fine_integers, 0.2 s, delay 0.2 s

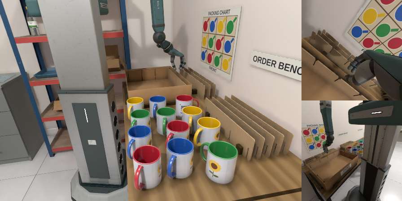R 227 -490 146, 4 -4 -100, 26 -97 4, 18, tips 15 31 124, 21 63 126, 4 63 125. Base. Camera -957 -451 442, 91 12 -41, 11 -99 -5
22731,-48996,14588,30740,4043,535,1753,1476,3079,12428,2100,6347,12580,392,6317,12535,0,0,0

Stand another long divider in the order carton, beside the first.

24024,-56637,13411,31090,4180,176,1746,1493,3060,12426,2097,6353,12584,394,6336,12534,-1,0,1
